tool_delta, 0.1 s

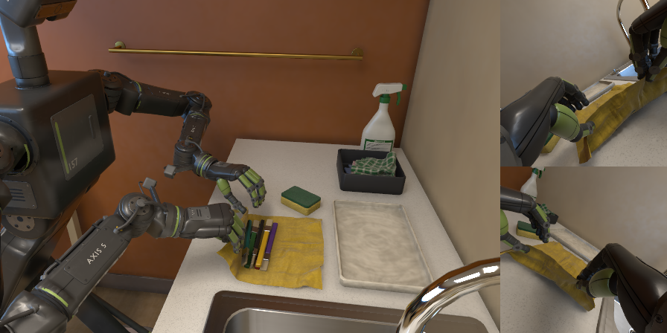R -34 499 635, 44 86 27, 86 -49 13, 0, tips 13 40 125, 17 51 125, 4 49 125, -13 47 121, -28 49 109. L -1 504 767, 52 75 -41, -70 65 30, 30, tips 15 -25 124, 21 -69 125, 4 -69 125, -13 -70 122, -28 -72 109. Base. Camera 1483, 0 46 89, 100 0 0

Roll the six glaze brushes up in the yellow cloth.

R500500500t505526489i502485494m501494497r500500500l500501500 L500500500499499500499t500499500i500500500m500500500r500503500l500503500 B500500500
